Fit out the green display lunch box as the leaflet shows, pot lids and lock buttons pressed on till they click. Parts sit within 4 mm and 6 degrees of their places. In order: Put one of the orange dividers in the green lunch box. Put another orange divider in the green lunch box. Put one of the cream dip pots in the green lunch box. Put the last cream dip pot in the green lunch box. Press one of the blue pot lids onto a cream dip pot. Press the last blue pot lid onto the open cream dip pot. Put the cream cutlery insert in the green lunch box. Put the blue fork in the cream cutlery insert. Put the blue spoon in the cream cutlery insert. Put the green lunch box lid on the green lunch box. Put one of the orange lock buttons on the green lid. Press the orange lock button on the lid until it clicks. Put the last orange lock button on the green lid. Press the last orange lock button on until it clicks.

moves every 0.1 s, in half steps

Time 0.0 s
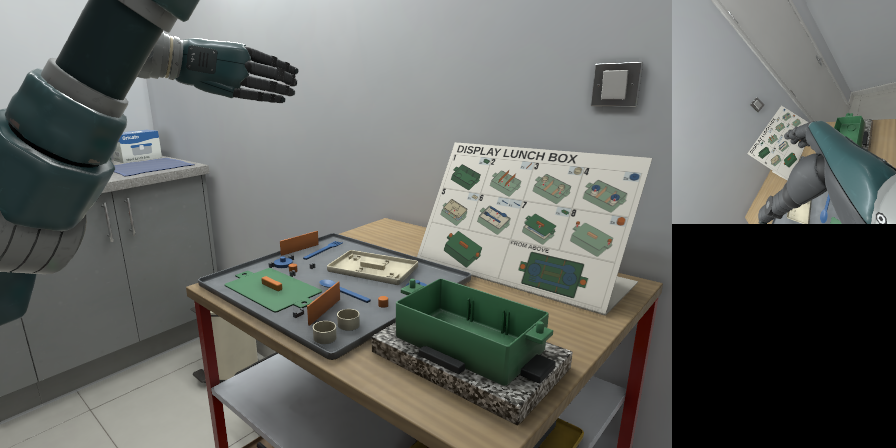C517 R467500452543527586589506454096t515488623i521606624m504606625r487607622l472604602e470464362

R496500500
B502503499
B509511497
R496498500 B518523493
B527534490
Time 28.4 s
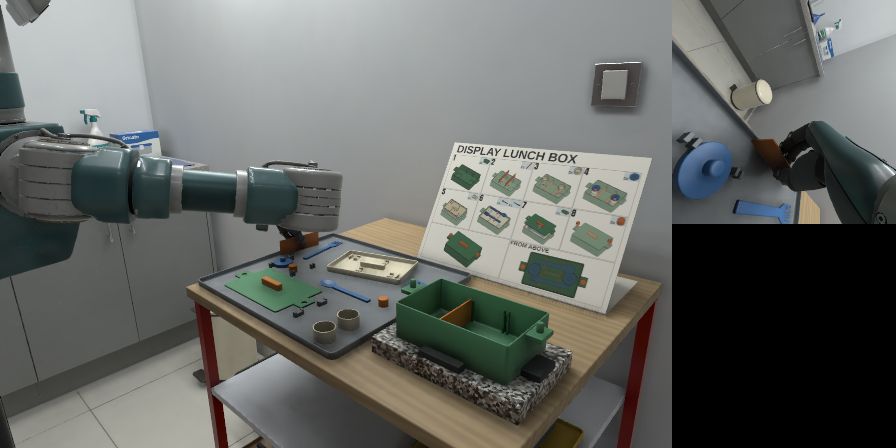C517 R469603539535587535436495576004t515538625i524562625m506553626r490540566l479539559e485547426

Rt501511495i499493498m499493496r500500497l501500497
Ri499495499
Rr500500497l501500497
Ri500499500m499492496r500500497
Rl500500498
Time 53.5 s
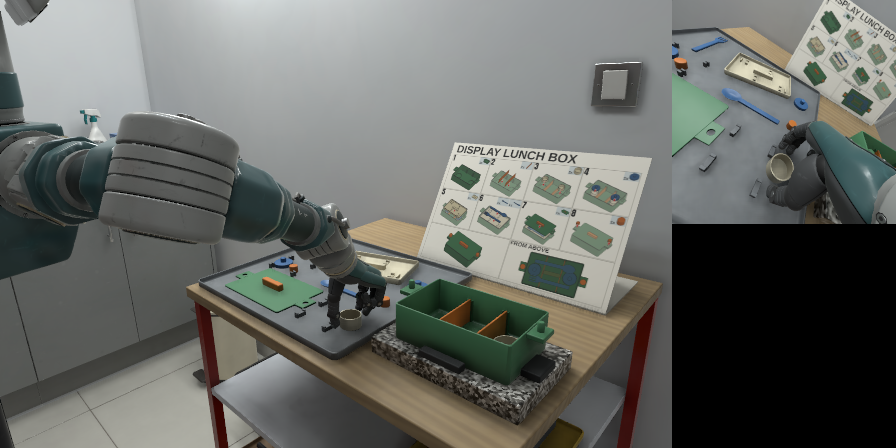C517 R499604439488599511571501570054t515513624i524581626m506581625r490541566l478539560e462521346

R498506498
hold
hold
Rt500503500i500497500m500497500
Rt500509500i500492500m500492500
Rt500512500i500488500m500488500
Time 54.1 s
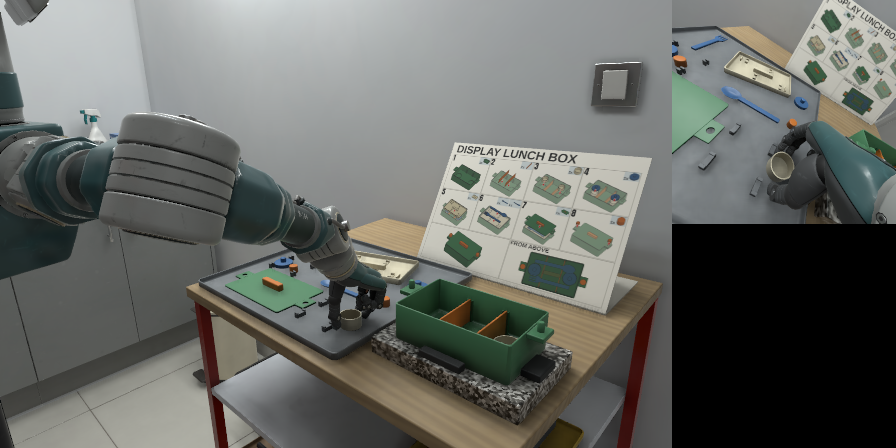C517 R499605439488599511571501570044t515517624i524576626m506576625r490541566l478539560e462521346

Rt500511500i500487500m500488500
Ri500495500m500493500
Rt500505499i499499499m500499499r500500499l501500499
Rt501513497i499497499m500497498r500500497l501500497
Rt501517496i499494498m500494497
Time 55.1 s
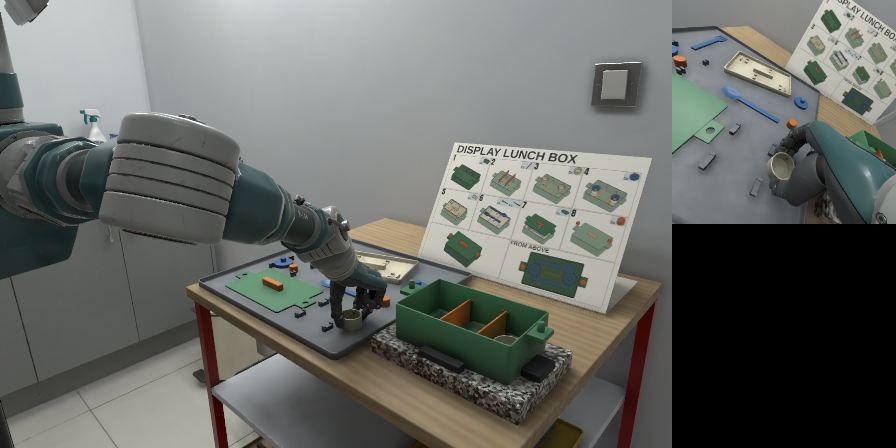C517 R499605439488599511571501570033t515523624i524570625m506571625r490540560l479540555e462521346

R498498502
R498492502r500501497l500500498
R498482500l500500498
R500462498
R504442496e481488483
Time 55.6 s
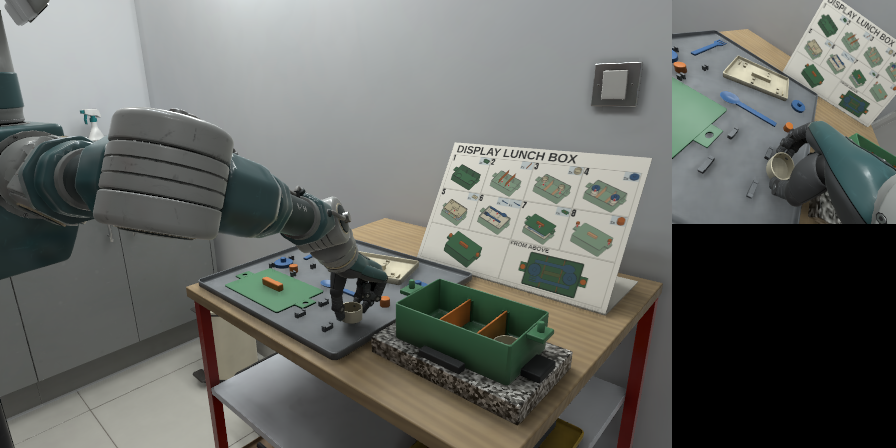C517 R500600439488599511572501570033t515523624i524570625m506571625r490541557l479540552e461520345

R510420494r499501499l500501499
R516408491
R523404487
R531410484
R549436476
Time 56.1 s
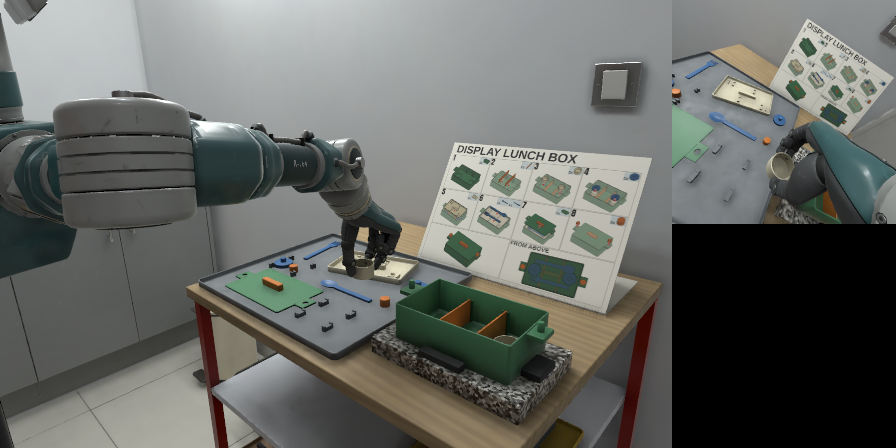C517 R506577436488599511571500570033t515523624i524570625m506571625r490542556l478541552e456517341

R567464467
R582486460
R588498458498502498500
R584514460
R574528462
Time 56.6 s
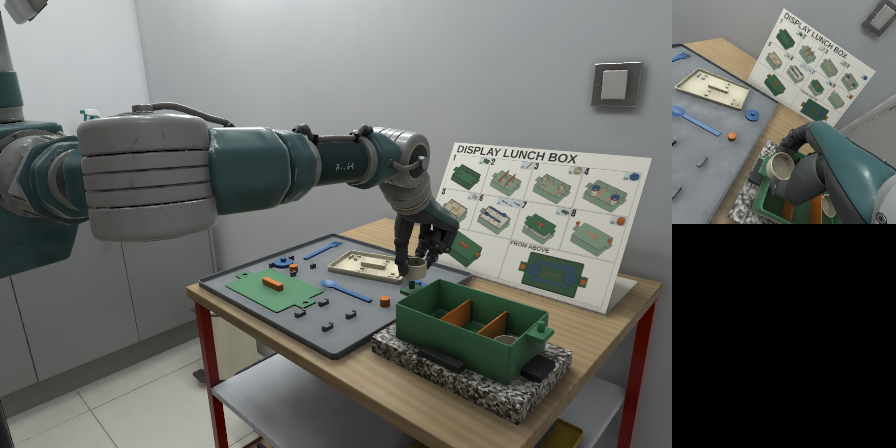C517 R527577425488599511572501569033t515523624i524570625m506571625r490542556l478541552e459520343

R553544473
R529552485498500498500
R510546494
R500530498
R496512500
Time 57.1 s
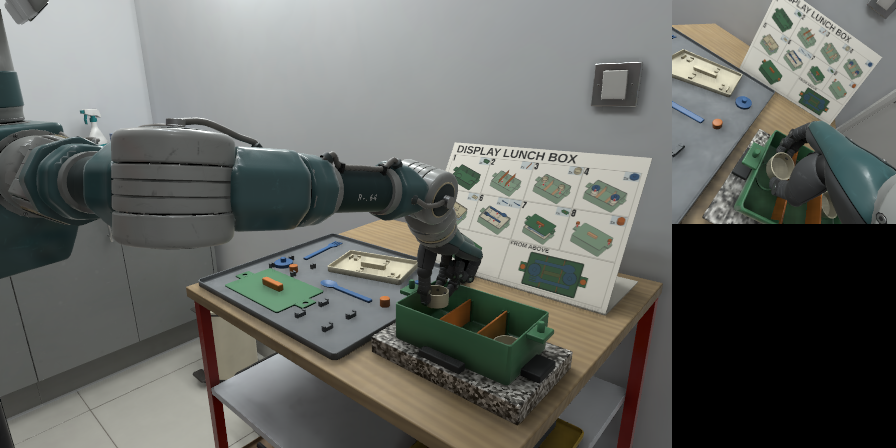C517 R534587422489599510572501570033t515523624i524570625m506571625r490542556l478541552e462522346

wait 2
R498498500
R498500500
R498506500
R496512500
R496524500500498500500
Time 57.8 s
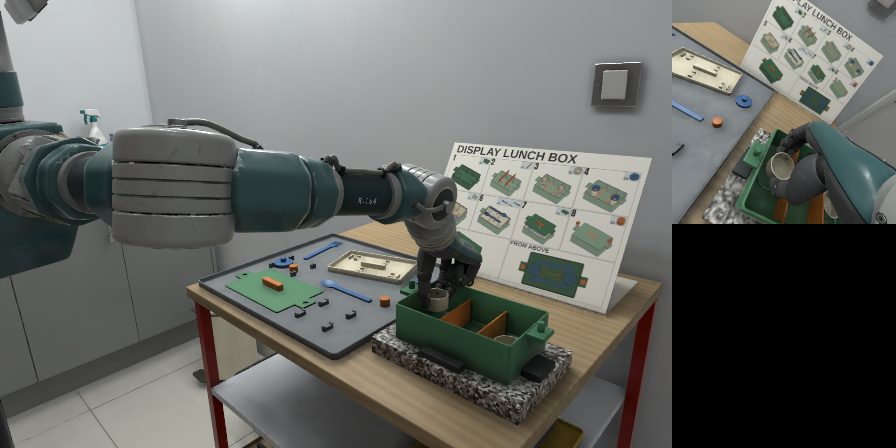C517 R534589422489599510572501569033t515523624i524570625m506571625r490542556l478541552e462523346

R496532500500496500500
R496534500
R496528498
R496520500
R496516500
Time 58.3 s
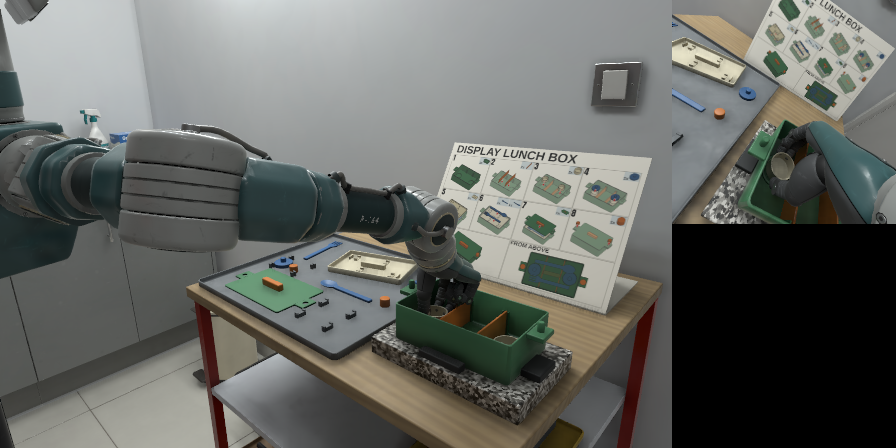C517 R533596422489599510571501571033t515523624i524570625m506571625r490542556l478541552e463524347

R496512500
R496506500
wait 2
Rt501509498i499496499m500495499
Rt500499500i500499500m500499500
Ri500501500m500501500
R496502500t500499500i500502500m500502500
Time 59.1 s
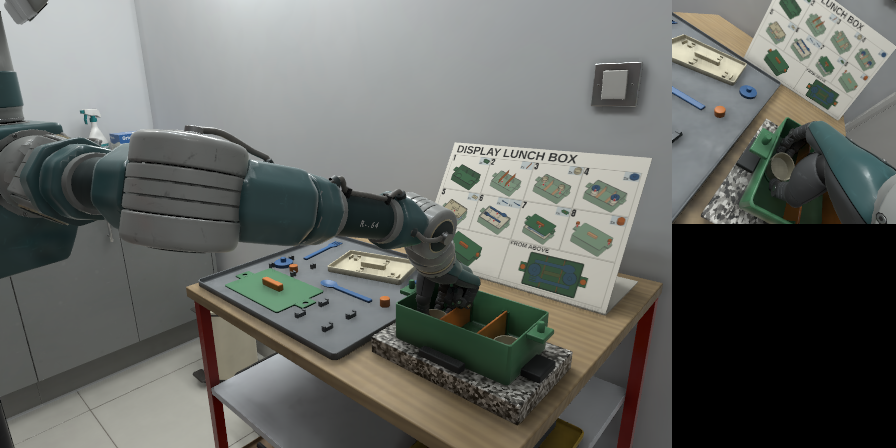C517 R533598422489599510571501571036t515520624i524571625m506572625r490542556l478541552e464524347

Rt500499500i500503500m500503500
Rt500498500i500503500m500503500
Rt500494500i500506500m500507500r500499502l500499502
Rt500495500m500508500r500498507l501497503
Rt500497500m500508500r500498508l501498505
Rl500500504
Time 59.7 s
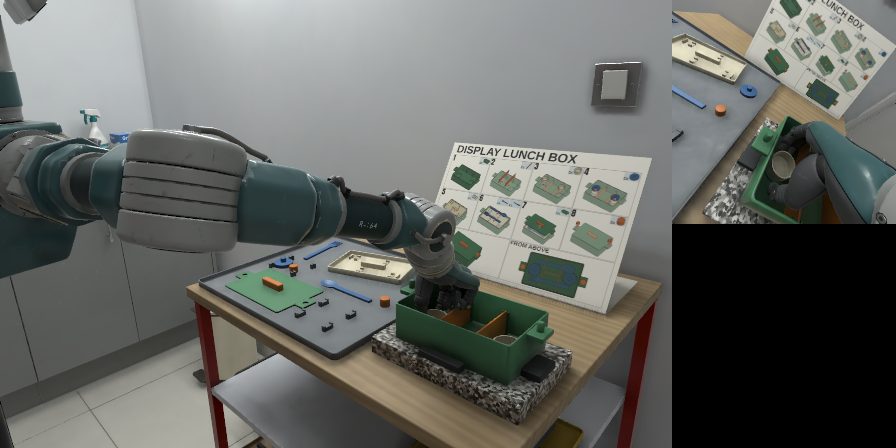C517 R533598421489599510571501571048t515515624i524578625m506578625r490540562l479539555e464524347

R500496504m500505500r500500506l500500503
R500488504r500501506
R500466504r500501506l501500502
R498438504r500501502
R492422508m500502500r500500499
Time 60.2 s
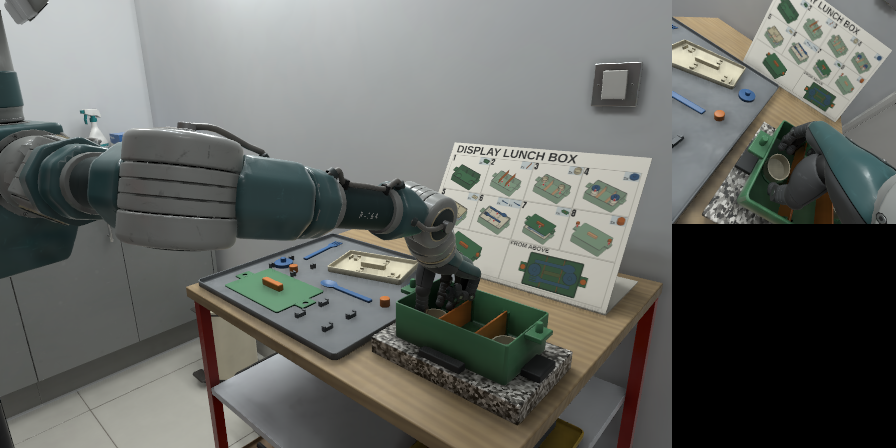C517 R533592422489599510571501571050t515515624i524578625m506582625r490540570l479539559e463523346

R483422517m500498500l500500501
R468440536500502500500t500506500i499494500m500495500r500500497e498504498
R449466560t500511500i499489500m500489500
R436488579500504500500t500512500i500488500m500488500
R430496585500504500500t500505500i500495500m500488500
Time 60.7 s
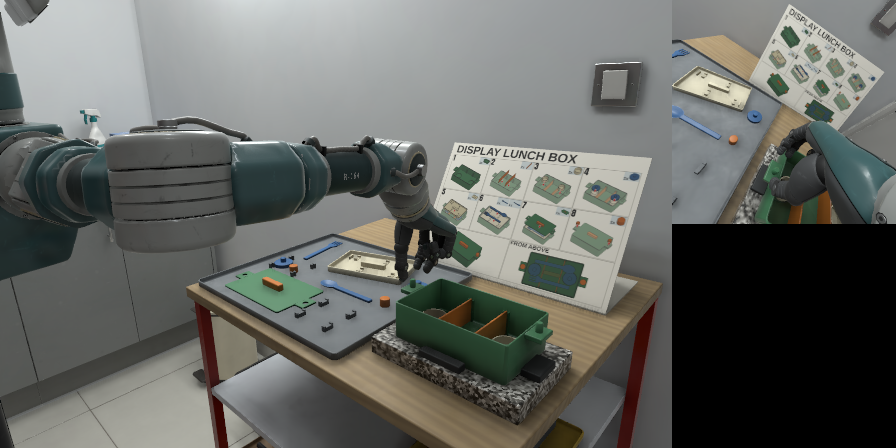C517 R524580433489599510572501569032t515524624i524569625m506573625r490541567l478539560e462523346

R428500586500506500500t500503500i500497500m500495500
R428498586t500499500m500500499
R428500586502504502500t501508498i499494499m500498499r500500498l500500499
R428500586502504502500t500501500i500499500m500498500r500500499l501500500
R428500584500506500500t500506499i500497499m500497500
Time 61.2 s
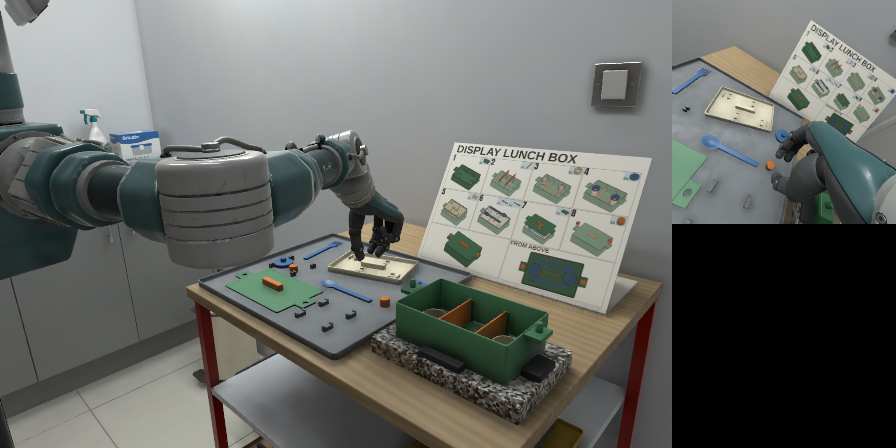C517 R507580455489599511575501566020t515530623i523563625m506566625r490541565l478539559e470530354

R428498586500506500500t501513496i500494498m500494498r500500498l501500498
R428498586500506500500t500499500i500502500m500500501r500500501l500500501e543546572
R428500586500504500500t500495501m500501501l500500501
R428498584500504500500t499491503
R428500584500504500500
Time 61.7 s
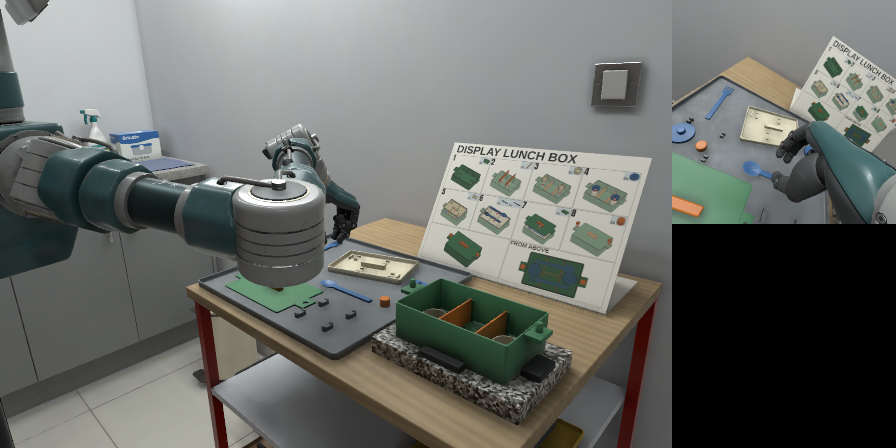C517 R490580477490599511578501563021t515529624i523565625m506565625r490540566l479539560e481542373

R428500584500504500500
R428500586500504500500
R430504583500504500500
R432514579500504498500
R437534569500504498500e496532590
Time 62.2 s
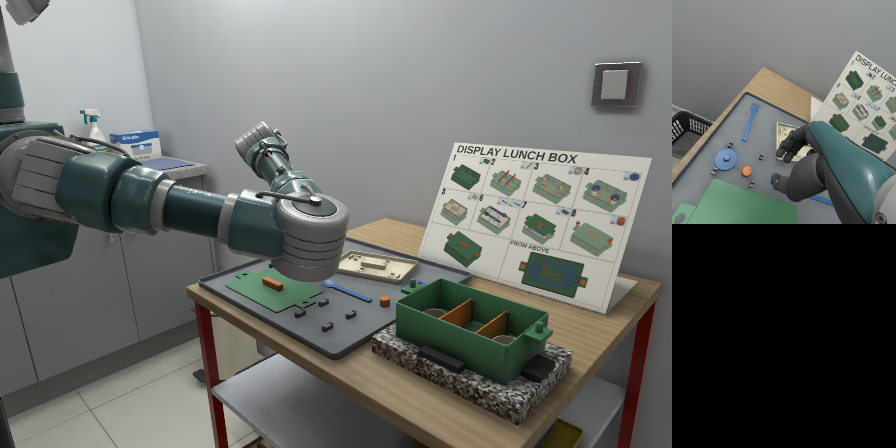C517 R472581498491599512580501560022t515528625i523566625m506565625r490540566l479539560e485553402

R447556561500504500500e489534573
R458562546
R470552533502502500500
R481530519
R490514506
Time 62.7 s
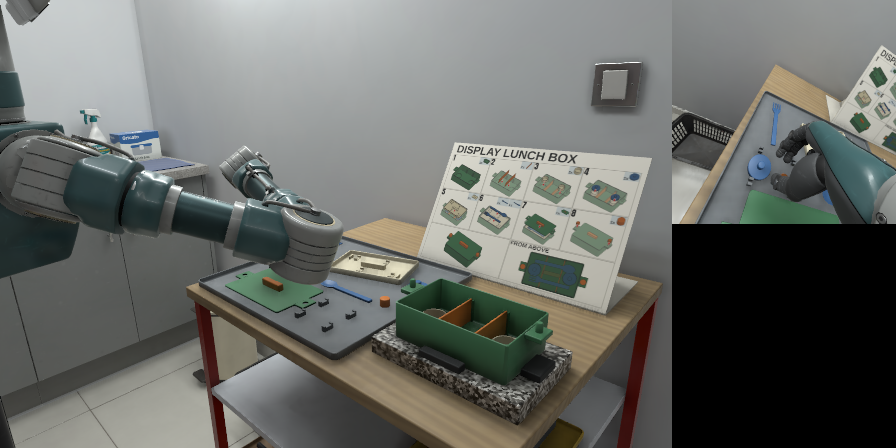C517 R463593509491599512582500558022t515528625i523566625m506565625r490540566l479539560e483561415

hold
hold
hold
hold
R496506506
R495514514
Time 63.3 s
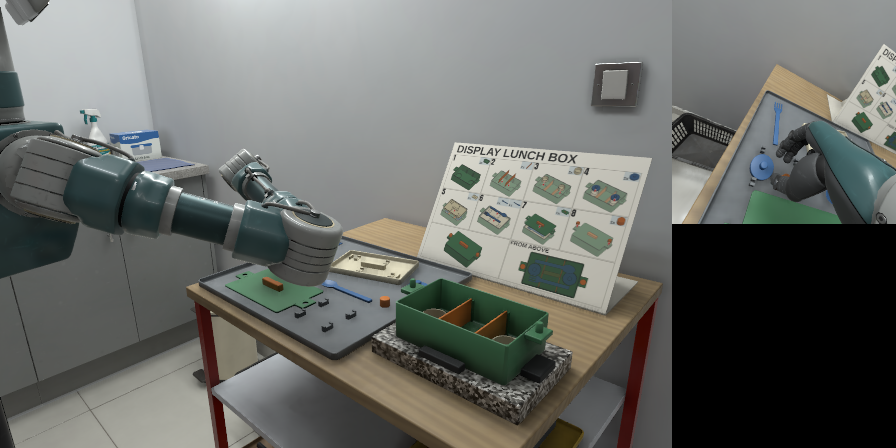C517 R463595510491599513582500558022t515528625i523566625m506565625r490540566l479539560e483562415

R493528522
R491536526
R491536520
R494530510
R498520502
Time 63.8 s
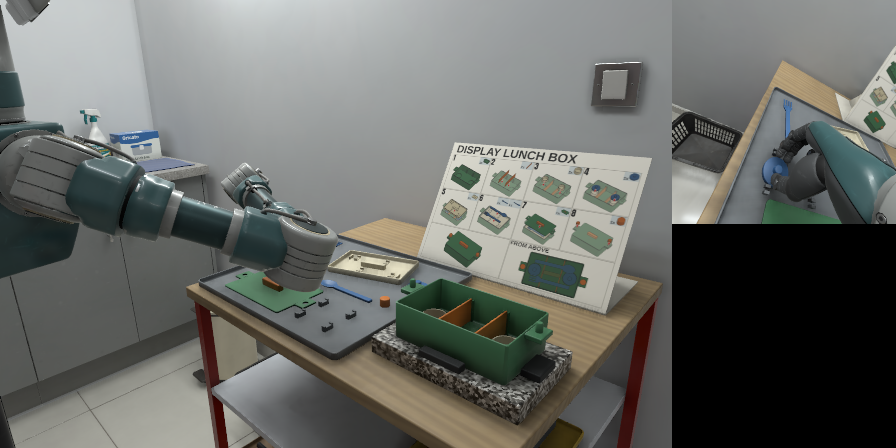C517 R462603515491599512582500558022t515528625i523566625m506565625r490540566l479539560e480566419

R498514500
hold
hold
Rt500504500i500498501m500498501
Rt500507500i500496501m500496501
Ri500495500m500496500
